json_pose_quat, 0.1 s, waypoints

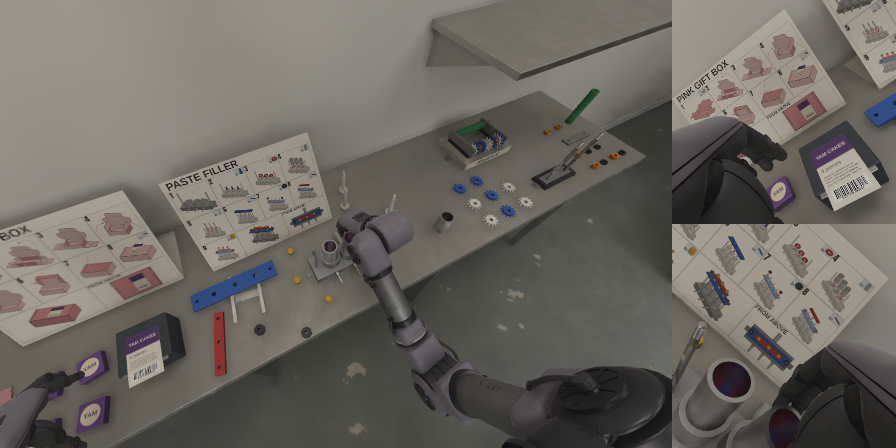R 494 -272 122, 5 -2 -100, 100 1 5, 35, tips 15 20 124, 23 70 125, 5 71 126, -12 43 56, -28 40 51. L 443 359 216, 0 0 -100, -100 0 0, 96, tips 15 12 123, 26 -105 124, 5 -106 125, -16 -106 122, -40 -102 103. Base. Head -34 58. Camera 217 -39 776, 44 -30 -85, -56 -83 0
{"right": {"position": [0.494, -0.272, 0.122], "rotation": [0.025, 0.702, 0.711, 0.009], "gripper": 0.035, "thumb": [0.015, 0.020, 0.124], "index": [0.023, 0.070, 0.125], "middle": [0.005, 0.071, 0.126], "ring": [-0.012, 0.043, 0.056], "little": [-0.028, 0.040, 0.051]}, "left": {"position": [0.443, 0.359, 0.216], "rotation": [0.000, -0.707, 0.707, 0.000], "gripper": 0.096, "thumb": [0.015, 0.012, 0.123], "index": [0.026, -0.105, 0.124], "middle": [0.005, -0.106, 0.125], "ring": [-0.016, -0.106, 0.122], "little": [-0.040, -0.102, 0.103]}, "base": [0.000, 0.000, 0.000], "head": [-0.592, 1.010]}

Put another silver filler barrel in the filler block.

{"right": {"position": [0.499, -0.273, 0.116], "rotation": [0.007, 0.702, 0.712, -0.004], "gripper": 0.020, "thumb": [0.019, 0.056, 0.112], "index": [0.022, 0.054, 0.121], "middle": [0.005, 0.053, 0.119], "ring": [-0.012, 0.042, 0.056], "little": [-0.027, 0.040, 0.051]}, "head": [-0.588, 1.011]}
